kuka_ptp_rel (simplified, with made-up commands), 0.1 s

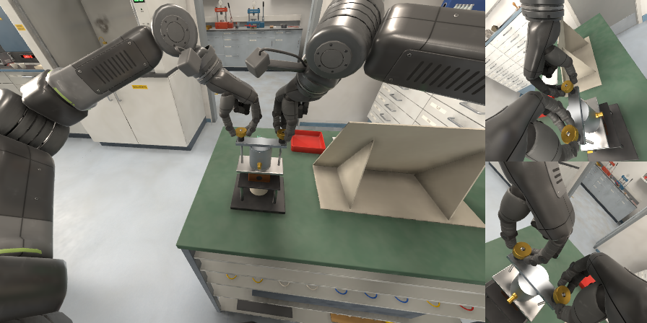R joints 122 16 -90 92 87 -73 54, 492 50 234, -1 0 -100, 90 43 -1, 20, tips 13 28 124, 24 64 125, 6 62 125, -10 41 57, -22 41 51. L joints 113 49 -81 98 111 -74 -7, 473 149 235, -1 0 -100, -49 87 1, 20, tips 16 -28 124, 24 -63 125, 6 -63 125, -10 -41 58, -21 -41 52. Torso joints 247. Base. Head 18 37. Camera 117 27 463, 71 24 -66, 30 -95 -2

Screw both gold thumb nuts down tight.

R: PTP_REL {A1 1.74, A2 -3.53, A3 -2.02, A4 -2.30, A5 0.58, A6 -5.15, A7 10.72}
R: GRIP(5.0)
R: SET_thumb({thumb_x 1.0, thumb_y 0.3, thumb_z 0.1})
L: PTP_REL {A1 -1.57, A2 -3.13, A3 1.52, A4 -5.69, A5 4.20, A6 -5.93, A7 -12.29}
L: GRIP(5.4)
